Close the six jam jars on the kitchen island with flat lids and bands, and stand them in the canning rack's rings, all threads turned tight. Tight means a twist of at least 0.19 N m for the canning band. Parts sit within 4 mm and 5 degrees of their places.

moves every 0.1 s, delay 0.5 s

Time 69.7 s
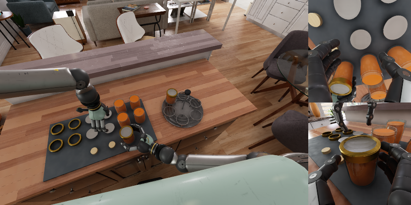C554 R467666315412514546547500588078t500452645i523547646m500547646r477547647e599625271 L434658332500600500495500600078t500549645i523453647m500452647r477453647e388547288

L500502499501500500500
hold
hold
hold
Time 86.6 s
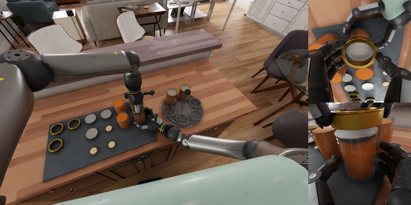C554 R481672347416514553554500584078t500451645i523547647m500547646r477547647e599621281 L478650350500600500514500401065t500541645i523465646m500458647r477465646e425551307

hold
L499500499
L499501499
L499503499
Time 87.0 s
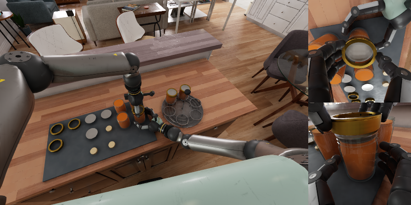C554 R481672347416514553554500584078t500451645i523547647m500547646r477547647e599621281 L478651349500600500514500401065t500541645i523465646m500458647r477465646e425552307

L499504498
L499503498
hold
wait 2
Rt500504500i500497500m500496500r500496500 L500501499t500471494i500515498m500521497r500514498
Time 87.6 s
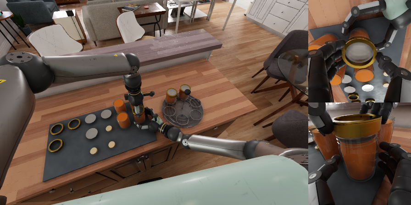C554 R481672347416514553554500584078t500451645i523547647m500547646r477547647e599621281 L478652349500600500514500401065t500541645i523465646m500458647r477465646e425552307

Rt500507500i500493500m500493500r500493500 L500503499500503500500t500470493m500522496r500515497
Rt500510500i500490500m500490500r500490500 L499502498500516500500
Rt500510500i500488500m500489500r500489500 L499501498500530500500m500522497
Rt500501500i500495500m500495500r500495500 L499501499500544500500r500514498e508488501
Rt500506500i500498500m500498500r500498500 L499501499500553500500i500515497
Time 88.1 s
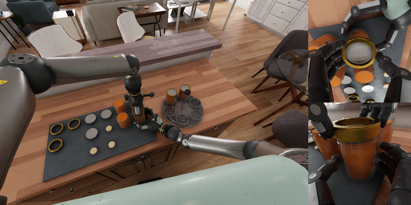C554 R481672347416514553554500584078t500451645i523547647m500547646r477547647e599621281 L478653349500600500514500401065t500541645i523465646m500458647r477465646e425553307

Rt500518497i500493499m500493499r500493499 L499501499499557500500
Rt500530493i500487498m500487498r500488498 L499501499499558500500e511483501
Rt500531493i500485498m500485498r500485498 L499501499500558500500
Rt500531492i500483497m500482497r500483497 L499501499500558500500
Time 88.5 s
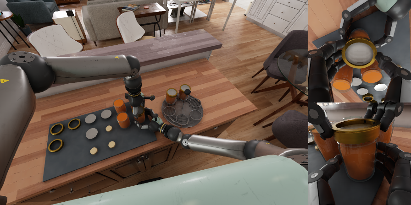C554 R481672347417514553554500584065t500457645i523540647m500539647r477539647e599621281 L478654350500600500482500402065t500541645i523465646m500458646r477465646e426552307

Ri500482497r500482497 L499501499500558500500e516486501
L499501498500558500500
L499501498500557500500
L499501498500555501500e511494500
